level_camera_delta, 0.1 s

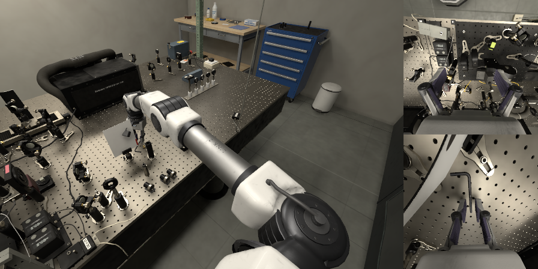R -303 604 637, -14 99 2, -98 -14 13, 19. L -540 375 78, 0 100 0, -68 0 -73, 96. Camera 1527, 0 67 74, 100 0 0

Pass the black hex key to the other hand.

R500506499500500500500 L500500500500500500500
